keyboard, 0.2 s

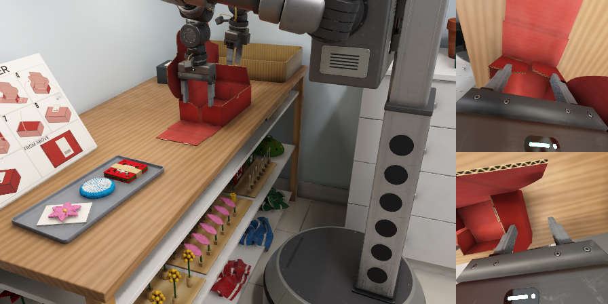R 16 380 1517, -12 99 7, 42 -1 91, 64. L -100 441 1277, 0 100 0, -91 0 42, 80. Base. Camera 1283, 0 44 90, 100 1 0

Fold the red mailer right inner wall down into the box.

R> a10 f11 s16 i3 j7
